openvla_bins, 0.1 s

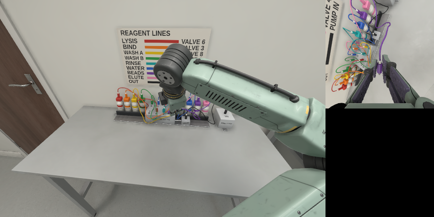R 47 4 493, 10 40 91, 27 87 -41, 13. Base. Head 6 36. Camera 1365, 0 -81 -58

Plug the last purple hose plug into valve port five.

116 128 136 140 124 107 0 128 128 128 128 128
